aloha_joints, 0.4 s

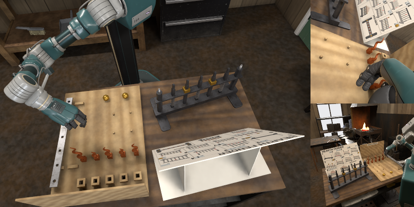R joints 137 119 -106 99 98 -91 -41, 311 -538 122, 0 1 -100, 90 44 1, 33, tips 14 23 124, 24 71 125, 6 71 126, -10 40 66, -22 39 60. Torso joints 564. Base. Camera 799 -569 823, -39 36 -85, 72 70 -4
[2.386, 2.072, -1.852, 1.723, 1.711, -1.585, -0.713, 0.34, 0.014, 0.023, 0.124, 0.024, 0.071, 0.125, 0.006, 0.071, 0.126, -0.010, 0.040, 0.066, -0.022, 0.039, 0.060, 0.564, 0.000, 0.000, 0.000]

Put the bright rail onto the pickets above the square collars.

[2.380, 1.995, -1.935, 1.328, 1.812, -1.728, -1.296, 0.34, 0.014, 0.023, 0.124, 0.024, 0.070, 0.125, 0.007, 0.071, 0.126, -0.010, 0.040, 0.065, -0.021, 0.039, 0.059, 0.563, 0.000, 0.000, 0.000]
